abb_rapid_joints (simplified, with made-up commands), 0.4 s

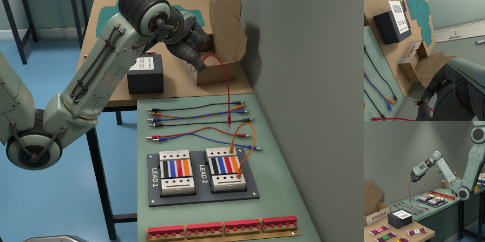R joints -10 8 134 32 -97 -78, 536 189 215, 64 3 -77, -4 100 0, 0, tips 23 44 129, 25 64 131, 8 54 77, -14 52 68. Torso joints 618. Base. Camera 416 -525 633, 8 77 -64, 100 -9 1
MoveAbsJ [-10.3,8.3,134.3,32.3,-97.2,-78.3], v10, fine, tool0;
g_MoveTo 0.0;
Set_thumb [23.0,43.6,128.8];
Set_index [25.3,63.9,131.4];
Set_middle [8.3,54.3,76.7];
Set_ring [-13.6,51.6,67.7];
Set_torso [618.1];
Set_base [0.0,0.0,0.0];

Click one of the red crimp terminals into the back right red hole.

MoveAbsJ [-8.3,-0.7,135.9,33.4,-90.6,-84.9], v150, fine, tool0;
Set_thumb [23.9,47.9,126.8];
Set_index [25.9,59.8,129.2];
Set_middle [8.3,54.2,76.8];
Set_ring [-13.6,51.8,68.5];
Set_base [-0.2,0.0,0.0];
